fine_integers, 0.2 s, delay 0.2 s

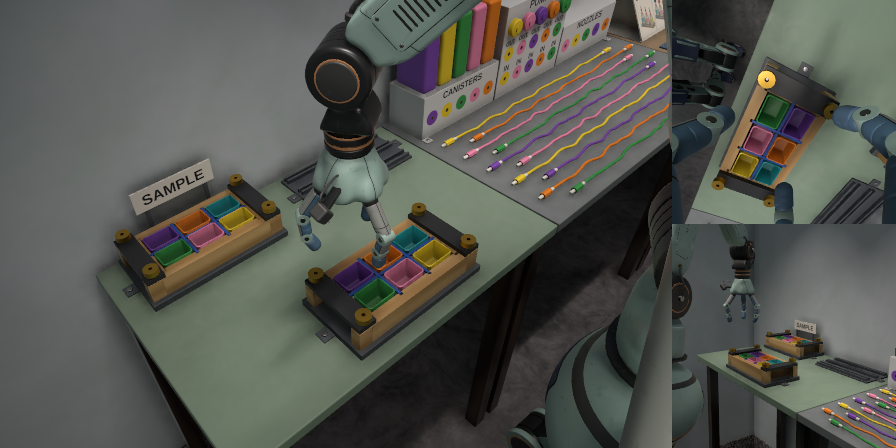R 322 182 980, 0 0 -100, 100 -6 0, 89, tips 0 -53 147, 46 26 146, -46 26 147. Base. Camera -93 534 1496, 59 -46 -67, -65 -76 -5
32198,18170,97978,-22896,-21487,11,8948,0,-5297,14656,4567,2615,14641,-4561,2623,14656,0,0,0

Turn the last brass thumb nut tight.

32230,18113,97852,-22341,-22058,22,8979,0,-5276,14647,4551,2599,14644,-4530,2641,14648,3,2,0
